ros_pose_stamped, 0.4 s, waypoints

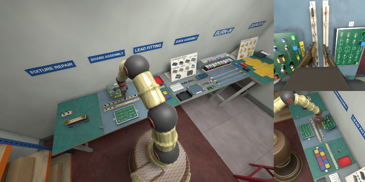R 617 32 891, -1 -1 -100, -100 6 1, 24. Base. Camera 47 160 1741, 55 -26 -79, -43 -90 0
pose: {position: {x: 0.6168, y: 0.0320, z: 0.8911}, orientation: {x: 0.685, y: -0.728, z: -0.001, w: 0.006}}
gripper: {position: 0.0243}
base: {forward: 0.0000, left: 0.0000, turn_left: 0.000}

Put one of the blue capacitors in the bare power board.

pose: {position: {x: 0.6361, y: 0.0307, z: 0.8662}, orientation: {x: 0.685, y: -0.728, z: 0.003, w: 0.002}}
